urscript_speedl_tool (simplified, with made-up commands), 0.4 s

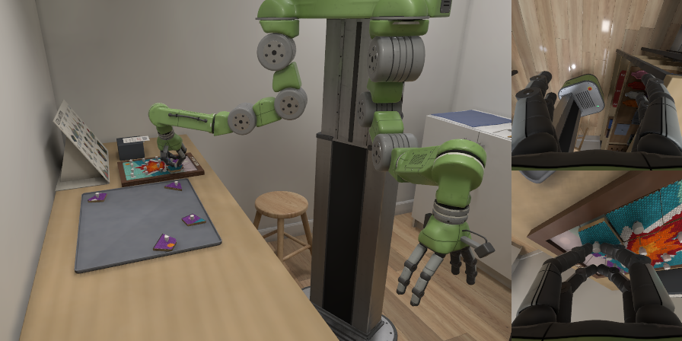R -330 546 1510, 6 87 49, -100 3 7, 8, tips 18 -12 147, 18 12 146, -18 8 145, -18 -6 145. L 355 504 654, 0 100 0, -91 0 -41, 126, tips 18 74 147, 18 -74 147, -18 -74 147, -18 74 147. Base. Camera 601, 0 37 93, 100 1 0

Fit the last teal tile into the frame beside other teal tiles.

right: speedl(in_tool([0.010, 0.002, 0.018, 0.00, 0.00, 0.00]), a=5)
right: rq_move(255)
right: set_thumb([0.000, 0.000, 0.000])
right: set_index([0.000, 0.000, 0.000])
right: set_middle([0.000, 0.000, 0.000])
right: set_ring([0.000, 0.000, 0.000])
left: speedl(in_tool([0.000, 0.000, 0.000, 0.00, 0.00, 0.00]), a=5)
left: rq_move(0)
left: set_thumb([0.000, 0.000, 0.000])
left: set_index([0.000, 0.000, 0.000])
left: set_middle([0.000, 0.000, 0.000])
left: set_ring([0.000, 0.000, 0.000])
set_base([0.000, 0.000, 0.000])
